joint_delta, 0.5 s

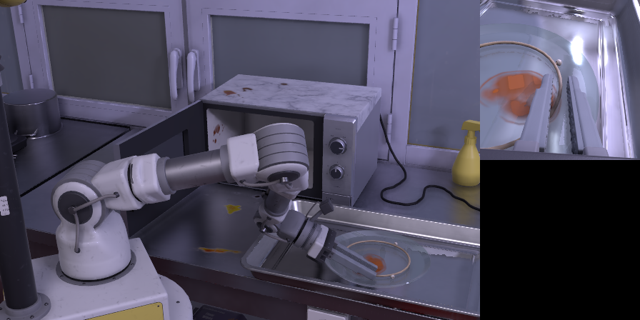R joints 123 72 47 118 34 -87 140, -49 -561 824, -53 -72 -46, -81 59 0, 16. Torso joints 273. Camera -1095 114 1611, 86 -32 -39, -36 -93 -3

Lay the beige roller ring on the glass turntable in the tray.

R514445540545545495487526
